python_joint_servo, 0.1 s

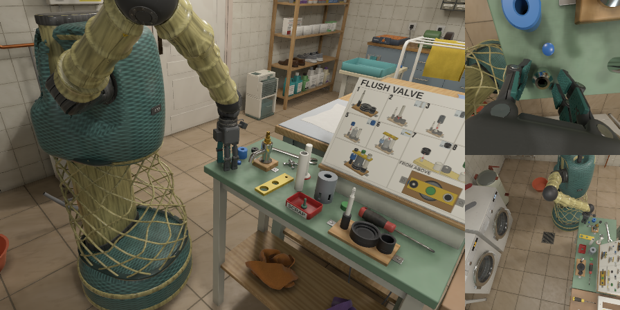R joints 128 19 48 132 104 48 47, 495 -3 23, 0 0 -100, 73 -68 0, 52. Torso joints 515. Camera 880 -894 587, -33 81 -48, 92 40 3
arm.servo_j([2.229, 0.335, 0.834, 2.297, 1.810, 0.838, 0.813])
arm.gripper.move(0.052)
torso.move(0.515)

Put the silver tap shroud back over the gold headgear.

arm.gripper.move(0.012)
